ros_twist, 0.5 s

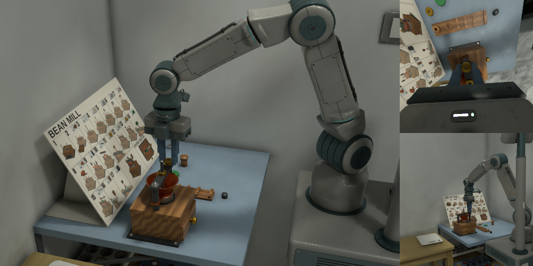R 503 138 177, 0 1 -100, -99 12 0, 24. Camera 169 1090 767, 23 -86 -46, -97 -26 1

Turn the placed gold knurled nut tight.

twist: {linear: {x: 0.001, y: 0.000, z: -0.001}, angular: {x: 0.00, y: 0.00, z: -0.10}}
gripper: {position: 0.000}
